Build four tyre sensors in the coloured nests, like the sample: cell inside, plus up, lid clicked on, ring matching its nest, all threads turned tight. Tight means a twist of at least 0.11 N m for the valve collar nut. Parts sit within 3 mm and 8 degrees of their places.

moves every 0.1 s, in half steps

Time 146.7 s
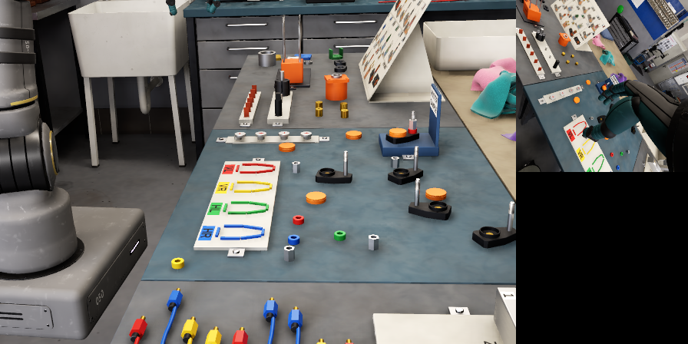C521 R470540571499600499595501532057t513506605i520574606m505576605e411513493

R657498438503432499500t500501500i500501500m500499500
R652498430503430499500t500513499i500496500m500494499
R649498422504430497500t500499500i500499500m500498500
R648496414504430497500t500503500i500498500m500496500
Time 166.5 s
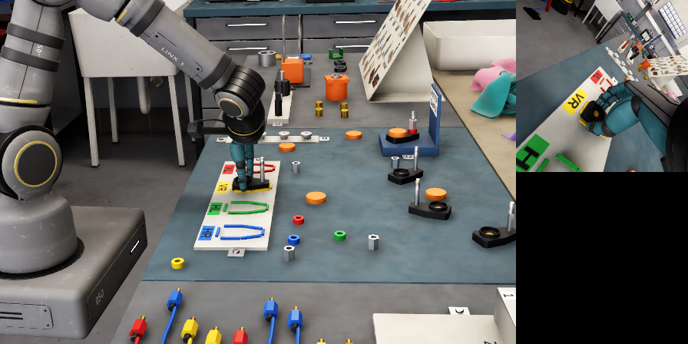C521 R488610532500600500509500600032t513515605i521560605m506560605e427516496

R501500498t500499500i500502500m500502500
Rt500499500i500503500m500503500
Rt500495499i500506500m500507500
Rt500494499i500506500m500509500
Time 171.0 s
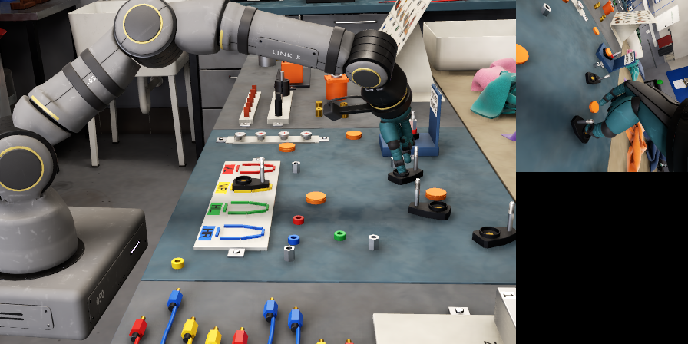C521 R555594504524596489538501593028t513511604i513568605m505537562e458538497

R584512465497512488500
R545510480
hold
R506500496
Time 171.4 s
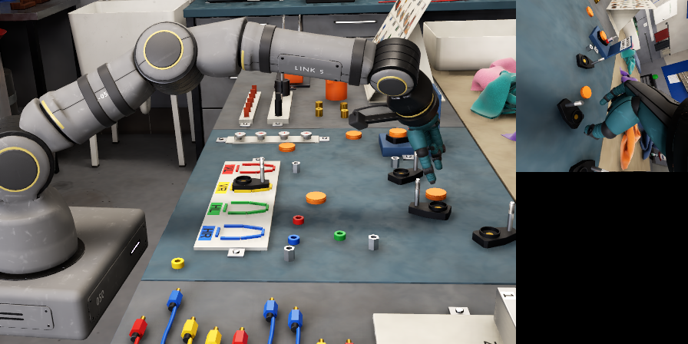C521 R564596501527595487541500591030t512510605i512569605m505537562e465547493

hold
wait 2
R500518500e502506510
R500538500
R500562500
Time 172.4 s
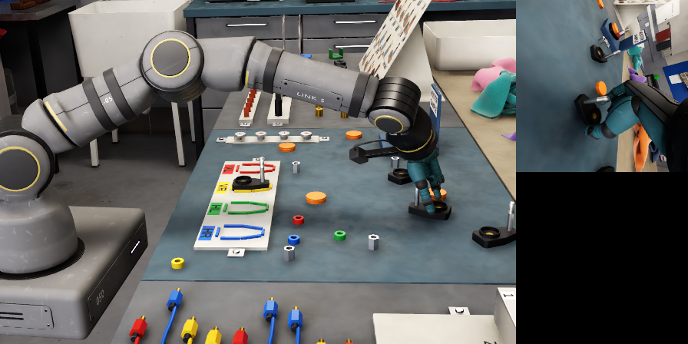C521 R564610501528595488541500591030t512510605i512569605m505537562e467550494

hold
hold
hold
hold
Rt500506500i500495500
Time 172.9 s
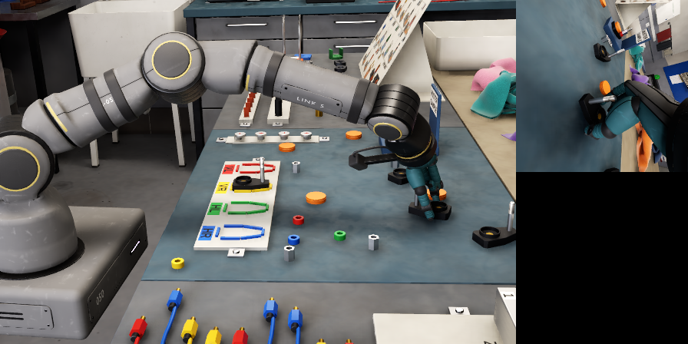C521 R564611501528595488541500591030t512510605i512569605m505537562e467551494

hold
Rt500506500i500495500
Rt500505500i500495500
Rt500504500i500495500
Rt500499500i500499500
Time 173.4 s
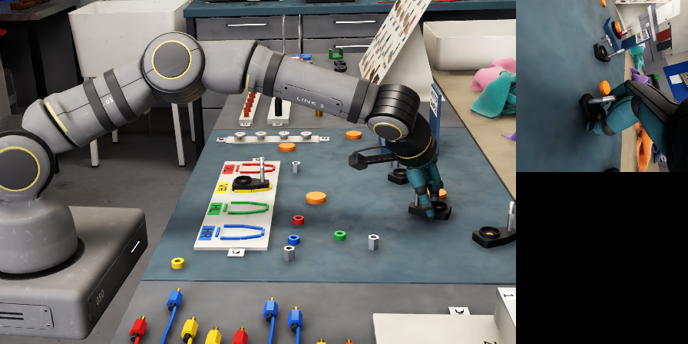C521 R564611501528595488541500591021t512516605i512563605m505537562e467550494

Rt501507499i501492499m500500499
Rt501516496i502485496m500500497
Rt502522494i503479494
Rm500500497
R498488499500502500500t502522494i503479494m500500497
R496468498500504500500i502479494
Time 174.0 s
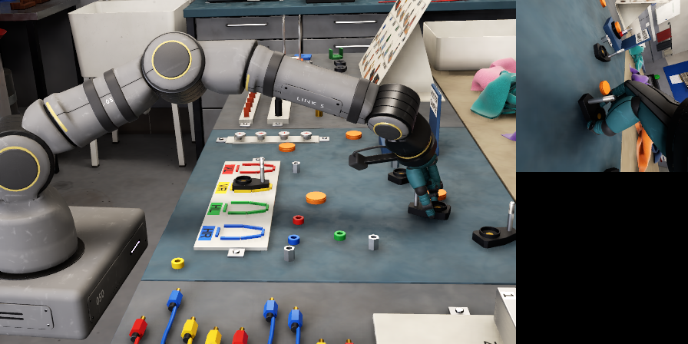C521 R564611501528595488541500591018t513518604i514561605m505537558e467550494

R483452498500524500500m500500497
R456446494500554500500e433418554
R430456493500584500500e403402580
R411474490500606500500m500500498e387418594
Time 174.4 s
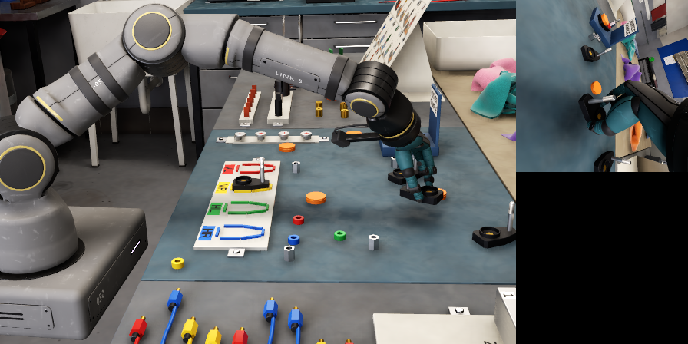C521 R558603500524595481563500578018t513518604i513561605m505537555e458539501

R404490487499616502500e389454608
R402498486499618502500e398502628
R405498485498618499500m500501498e409550645
R407494486498620499500
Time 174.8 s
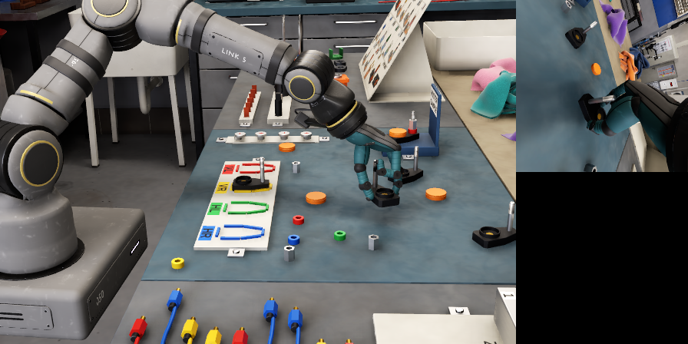C521 R541603498505596471598501521018t513518604i513561605m505537553e440536521

R405490485496620498500
R402490481496622498500
R397494479496622500500e469614569
R392496476496622500500e483596545
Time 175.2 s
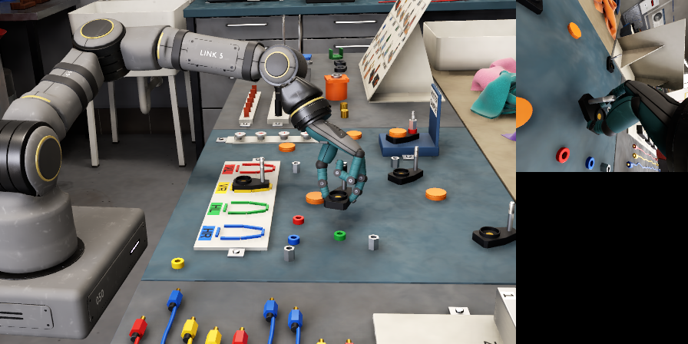C521 R523602495485596474588501453019t513518604i513561605m505538552e431553539

R384498473497620501500e493574528
R374498470497620501500e497552516
R370498466498618504500e497536510
R366500464498614504500e499528506
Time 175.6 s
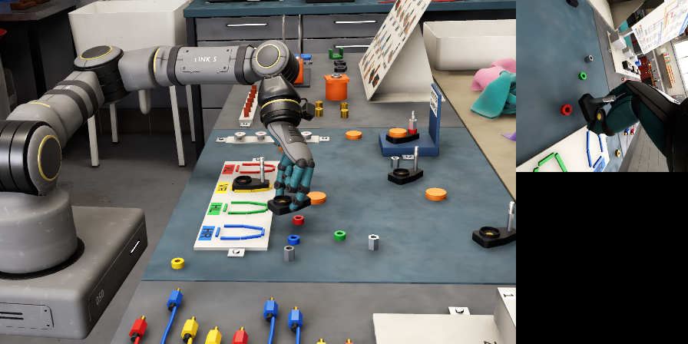C521 R502602491473596490537500407019t513518604i513561605m505538552e429564543

R386508469498594504500e500522504
R419522478498564504500e500524504
R455528487498536504500
hold
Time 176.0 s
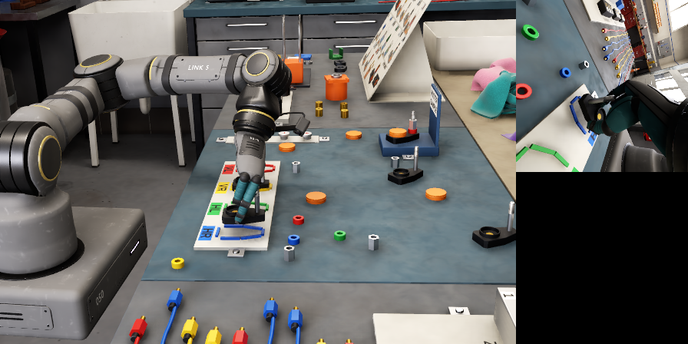C521 R486605487470595502494500400019t513518604i513561605m505538552e428567544

hold
R499502497
hold
R501500498502500501500
hold
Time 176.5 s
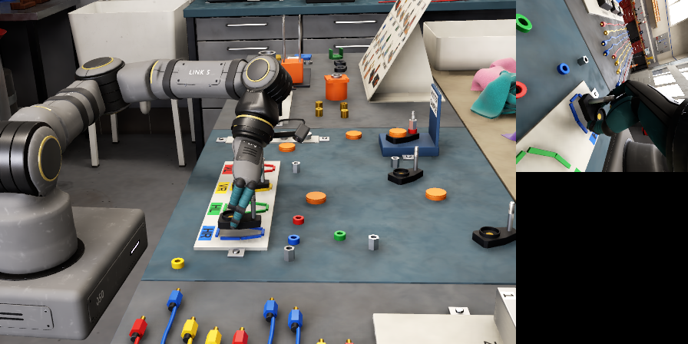C521 R486606487469595503491500400019t513518604i513561605m505538552e429568544

hold
hold
hold
R498508499
R498518499
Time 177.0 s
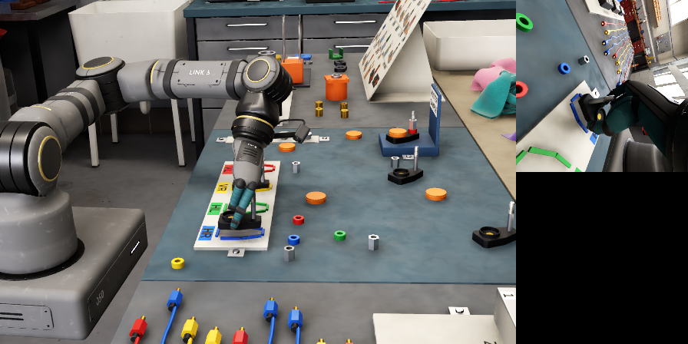C521 R486607487469595503491500400019t513518604i513561605m505538552e429568544

R498524499
R501522498
R501514498
hold
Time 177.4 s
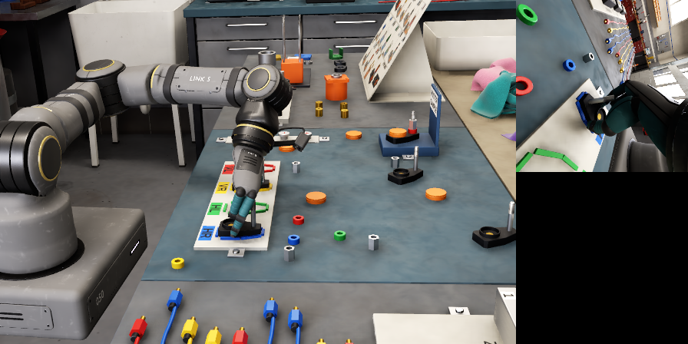C521 R486610487469595503491500400019t513518604i512561605m505538552e428569544

hold
Rt501517496i502484496
Rt501506499i501495499
Rt500499500i500501500
Rt500499500
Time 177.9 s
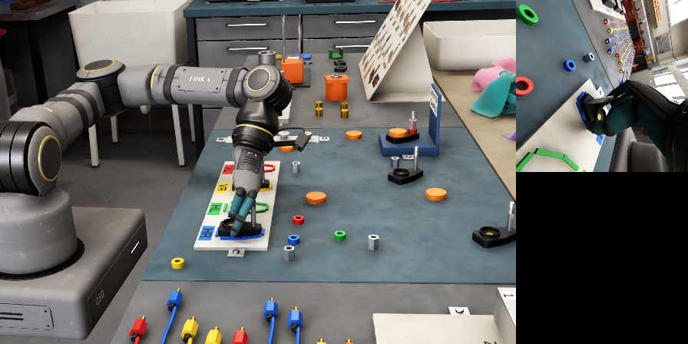C521 R486610487469595502491500400021t513516605i512561605m505538552e428569544

Rt500499500i500502500
Rt500498500i500503500
Rt500494500i500506500m500500502
Rt500493500i500508501m500499505
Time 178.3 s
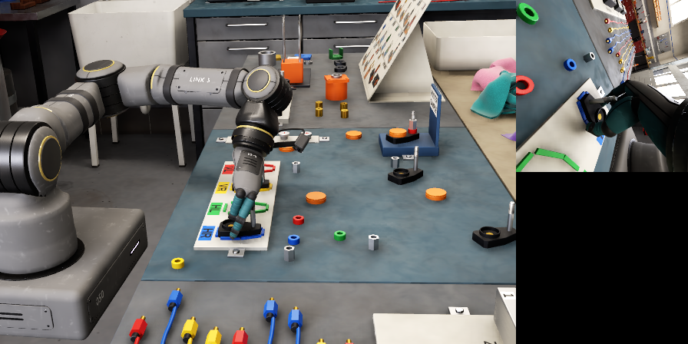C521 R485610487469595503491500400025t512514605i512565605m505538553e428569544

Ri501506501
Rt500498500i501501500m500500505
Rm500500505
R501498498t500501500m500500505
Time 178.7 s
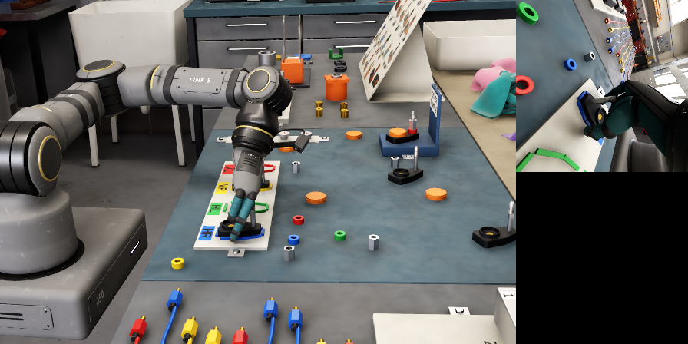C521 R485610487469595503491500400032t512509605i513569605m505537559e428569544

hold
hold
R501494498
R499476497
R504450497501498498500
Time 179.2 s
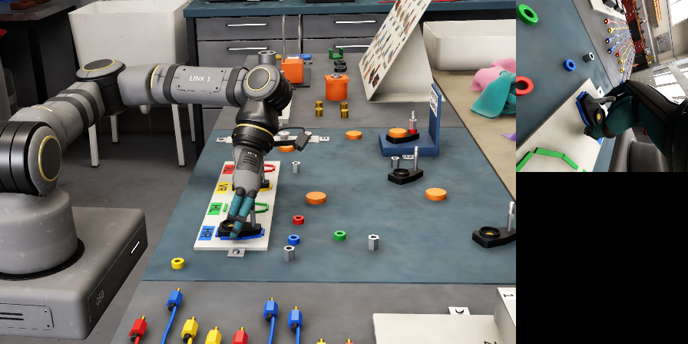C521 R485609487469595503491500400031t512510605i513569605m505537562e428569544

R522420495499496493500
R548404492498494486500e525468485
R589422486497490474500e544478479
R624456483498484463500e555486473
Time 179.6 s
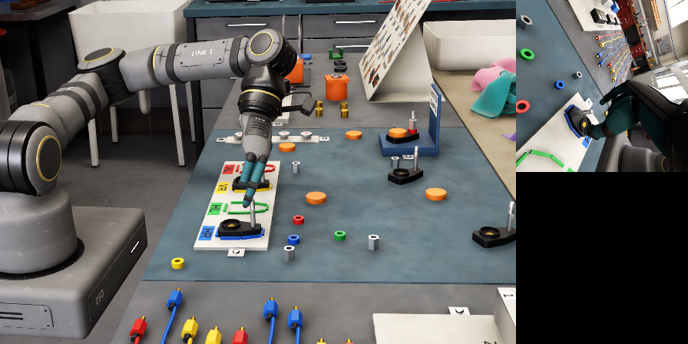C521 R493595486476597501494500400031t512510605i513569605m505537562e432564542

R648484479500482455500e559496471
R657496479501480452500e560500467
R660500478504480451500e562502464
R660502478504480451500e560502460
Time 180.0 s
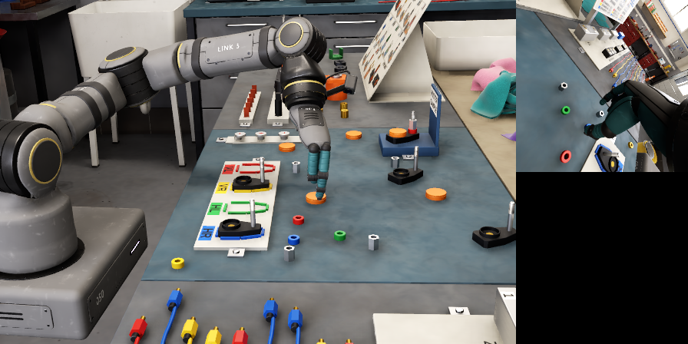C521 R519593483502600500505500400031t512510605i513569605m505537562e443563536

R660502478505480449500e561504456
R660502478507480450500e562508450
R660502478508480451500e561510443
R659504475508480451500e563514435
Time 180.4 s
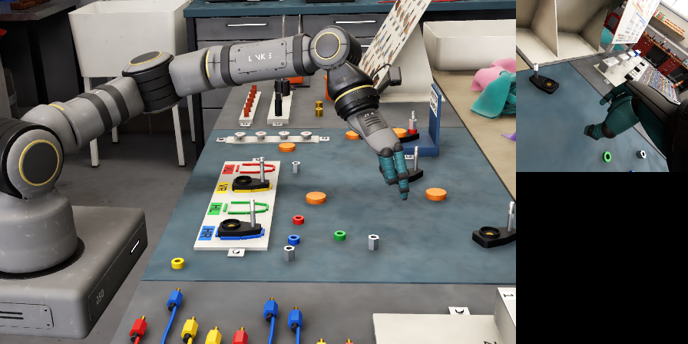C521 R548593480529596505517500401031t512510605i513569605m505537562e454564527

R656504476511480450500e565514425
R649504477512482452500e560518418
R618512482512484461500e548520430
R582520487509488473500
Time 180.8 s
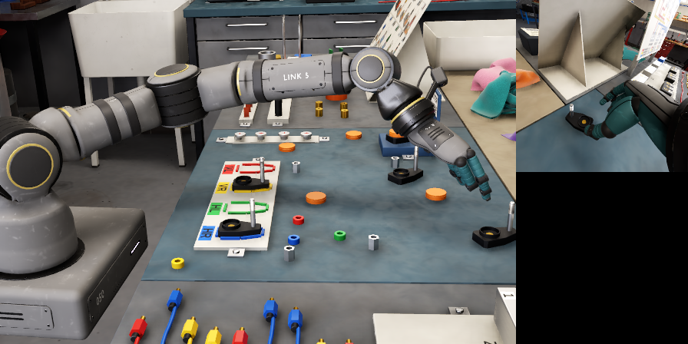C521 R573593476551585514527500404031t512510605i513569605m505537562e465567514

R544520492
hold
hold
R501500498501500498500
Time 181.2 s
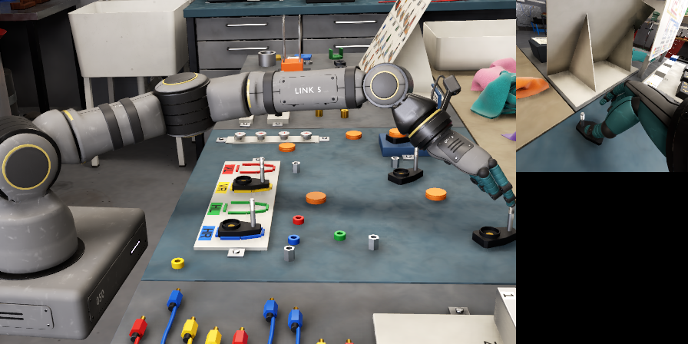C521 R579596476556581518530500405031t512510605i513569605m505537562e467568510

hold
hold
R500520500
R501540498
R501564498
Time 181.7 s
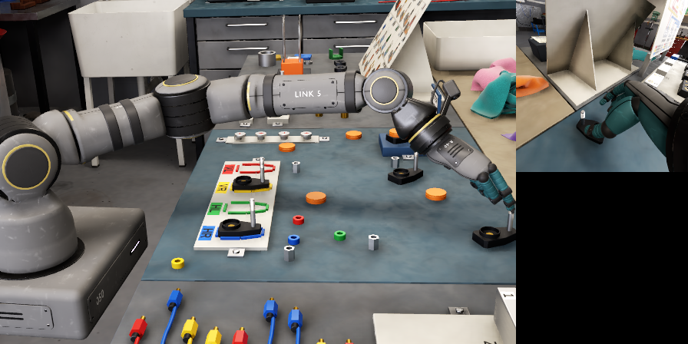C521 R579599476556581518530500405031t512510605i513569605m505537562e467570510

R499574497
R498568499
R498552499
R498528499
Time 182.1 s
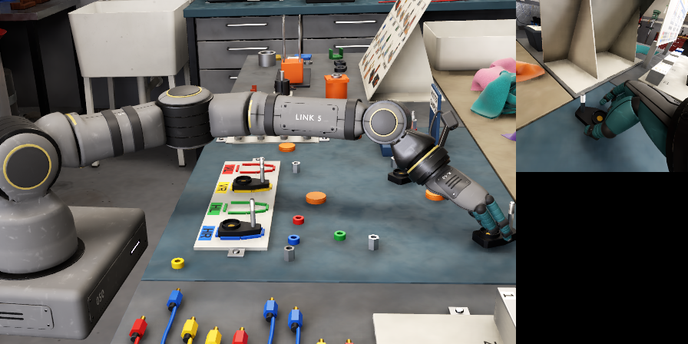C521 R579610476556581518530500405031t512510605i513569605m505537562e467574512

hold
hold
R501500498
hold
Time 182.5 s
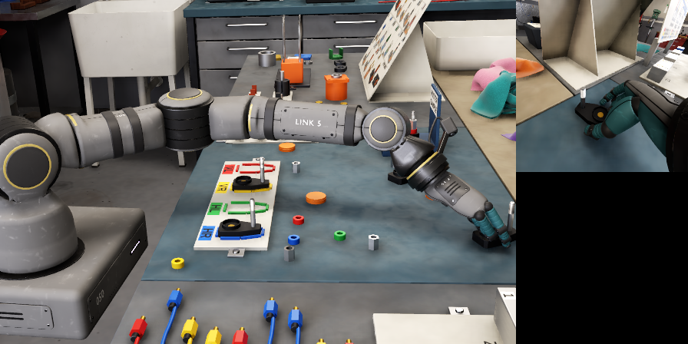C521 R579612476556581518530500405031t512510605i513569605m505537562e467575512

hold
hold
Rt500505500i500495500
hold
Ri500495500
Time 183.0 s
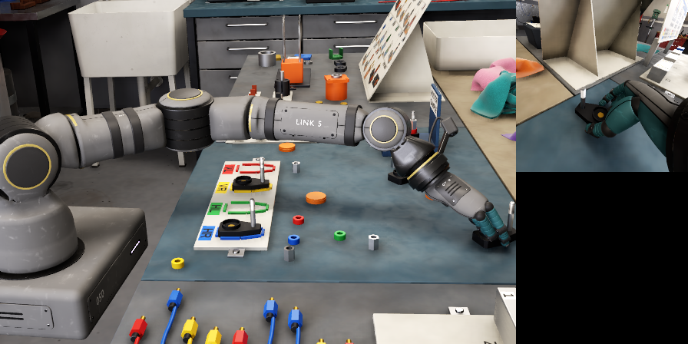C521 R579612476556581518530500405025t513513605i513565605m505537562e467575511

Rt500504500i500495500
Rt500504500i500495500
Rt500504500i500496500
Rt500504499
Rt501512498i501489498m500500498
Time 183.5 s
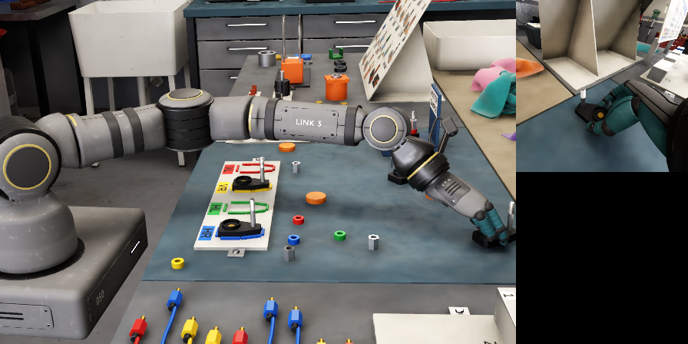C521 R579612476556581518530500405021t513516605i513562606m505537562e467575511

Rt501519495i502481495m500500497
Rt502521494i503479493
Rt502522494i503477493m500500497
Re499476497
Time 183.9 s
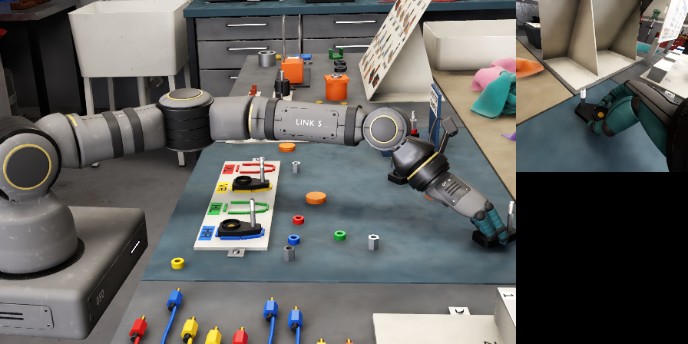C521 R579612476556581518530500405019t512517604i514560605m505537559e467575511

Ri502478493m500500497e497452492
Re497444488
Re500448482
Rt502523494m500500498e499454479
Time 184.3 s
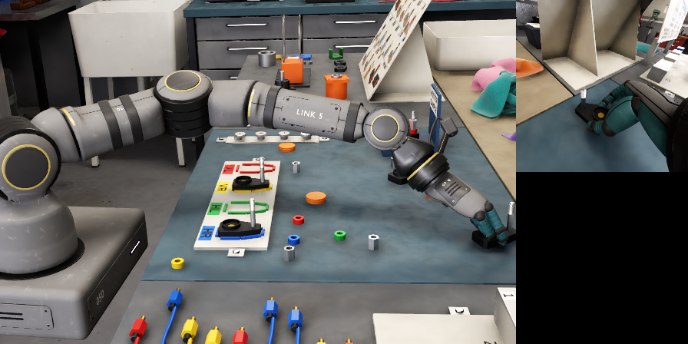C521 R579612476556581518530500404019t512517604i512560605m505537556e467567510

Re502456474
Re501458471
Rm500500498e501464471
Re501468470
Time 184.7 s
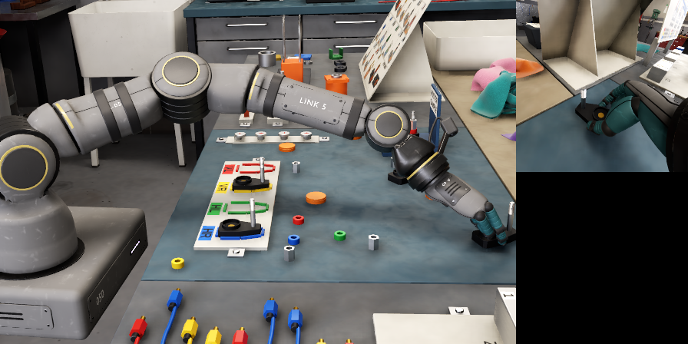C521 R579612476556581518530500405019t512517604i512560605m505537554e467560505

Re501470467
Re501472465
Re501474462
R498488499e498474468
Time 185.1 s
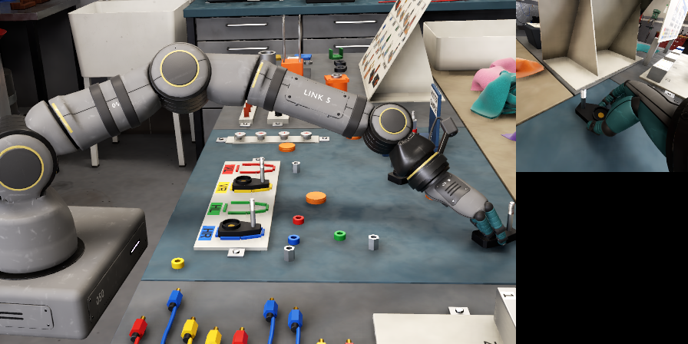C521 R579612476556581518530500404019t512517605i512560605m505537553e468555499

R496468500e493470479
R473450509500502500500e476450504
R435446524500508500500
R395454538500512500500
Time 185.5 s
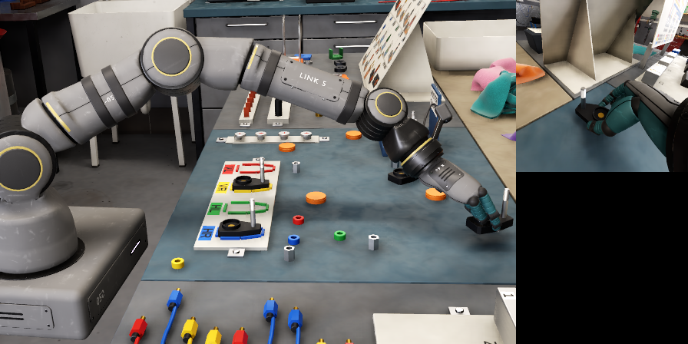C521 R575605478556581517528500404019t512517605i512560605m505537553e464547499

R365472548500516500500
R351488550500518500500
R346498552499520502500
R345500553499520502500
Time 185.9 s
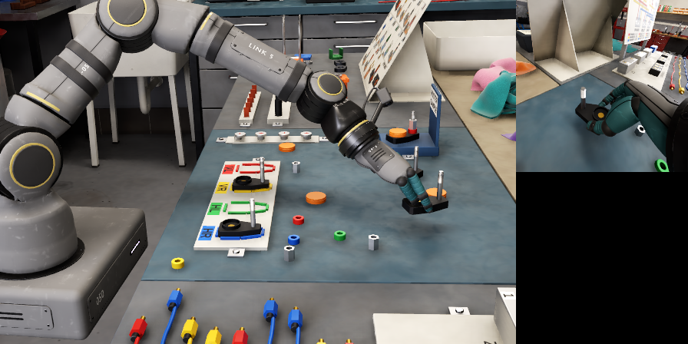C521 R552602486558580512520500402019t512517605i512560605m505537553e446533512

R345500553501522503500
R345500553502522501500e387456523
R345500553500520500500
R347500554499520502500
